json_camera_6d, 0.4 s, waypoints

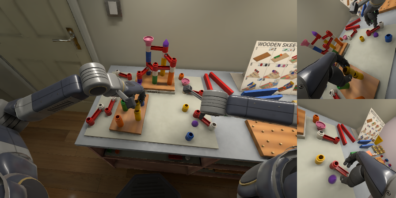R 264 72 571, 0 62 78, 73 -54 42, 35, tips 15 22 125, 24 72 125, 6 72 126, -10 40 66, -21 39 59. L -53 20 524, 0 62 78, -67 58 -46, 23, tips 16 -29 124, 23 -67 125, 5 -67 125, -10 -43 56, -22 -42 51. Base. Camera 1401, 0 -62 -78
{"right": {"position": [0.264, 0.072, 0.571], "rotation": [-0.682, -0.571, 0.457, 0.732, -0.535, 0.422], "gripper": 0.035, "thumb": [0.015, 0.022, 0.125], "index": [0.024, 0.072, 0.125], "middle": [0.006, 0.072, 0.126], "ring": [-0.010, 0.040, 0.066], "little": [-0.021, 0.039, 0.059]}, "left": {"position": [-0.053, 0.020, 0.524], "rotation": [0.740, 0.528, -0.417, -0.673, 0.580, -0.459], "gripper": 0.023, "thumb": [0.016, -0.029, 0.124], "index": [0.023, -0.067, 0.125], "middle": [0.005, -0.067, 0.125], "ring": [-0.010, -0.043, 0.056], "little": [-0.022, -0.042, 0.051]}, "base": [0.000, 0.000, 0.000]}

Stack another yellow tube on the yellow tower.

{"right": {"position": [0.288, 0.079, 0.582], "rotation": [-0.616, -0.613, 0.495, 0.787, -0.484, 0.382], "gripper": 0.035, "thumb": [0.015, 0.022, 0.124], "index": [0.024, 0.071, 0.125], "middle": [0.006, 0.072, 0.125], "ring": [-0.010, 0.041, 0.066], "little": [-0.021, 0.039, 0.059]}, "left": {"position": [-0.053, 0.021, 0.525], "rotation": [0.740, 0.526, -0.419, -0.673, 0.580, -0.459], "gripper": 0.008, "thumb": [0.018, -0.058, 0.113], "index": [0.021, -0.051, 0.120], "middle": [0.005, -0.053, 0.120], "ring": [-0.010, -0.043, 0.055], "little": [-0.021, -0.041, 0.051]}, "base": [0.000, 0.000, 0.000]}
